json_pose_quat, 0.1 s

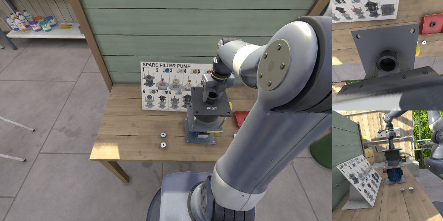R 450 -22 303, 0 1 -100, 22 -98 -1, 49. Base. Camera 14 156 799, 59 2 -81, 4 -100 0
{"arm": {"position": [0.450, -0.022, 0.303], "rotation": [0.004, -0.994, -0.111, 0.001], "gripper": 0.049}, "base": [0.000, 0.000, 0.000]}

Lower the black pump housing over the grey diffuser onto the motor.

{"arm": {"position": [0.450, -0.022, 0.301], "rotation": [0.003, -0.994, -0.111, 0.002], "gripper": 0.039}}
